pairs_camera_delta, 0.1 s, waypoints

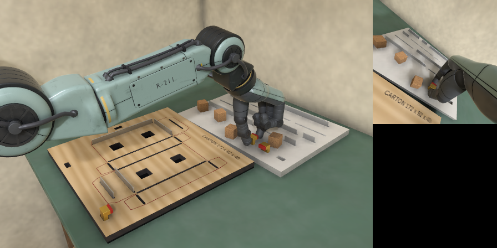R 153 25 793, 5 87 48, 79 -33 52, 9, tips 20 37 149, 21 77 150, 8 53 89, -13 49 80. Base. Camera 447, -5 -87 -48

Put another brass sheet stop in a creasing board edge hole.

position x=+0 y=+0 z=-1 rotation rx=+0.0 ry=+0.1 rz=-0.1 grip=-9 thumb thumb_x=+0 thumb_y=+6 thumb_z=+0 index index_x=+1 index_y=-4 index_z=+0 middle middle_x=+0 middle_y=+0 middle_z=+0 ring ring_x=+0 ring_y=+0 ring_z=-1 | base forward=-1 left=+0 turn_left=+0.0
